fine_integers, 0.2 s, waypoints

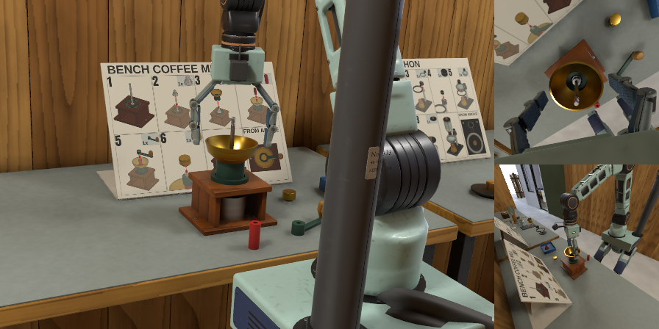R 510 -41 162, 0 0 -100, -39 -92 0, 126. Base. Camera -557 526 506, 83 -47 -31, -47 -88 7
51000,-4066,16182,-30762,6233,60,12557,0,0,0

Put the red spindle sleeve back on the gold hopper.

51029,-4068,18283,-30764,6227,47,12556,7,21,0
